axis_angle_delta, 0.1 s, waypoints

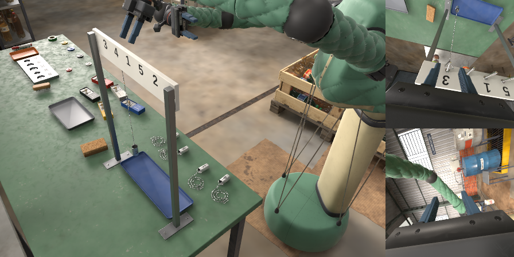R 759 161 542, -61 79 0, -1 0 -100, 55. L 975 314 575, 41 36 -84, -65 76 0, 44. Camera 745 1288 1002, 1 -77 -64, -100 -2 0

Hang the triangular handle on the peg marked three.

right position: 0.1 0.0 -0.1; rotation: 0.63 -0.64 -0.43 0.2
left position: -4.3 -3.7 2.0; rotation: -0.07 0.23 -0.97 0.7
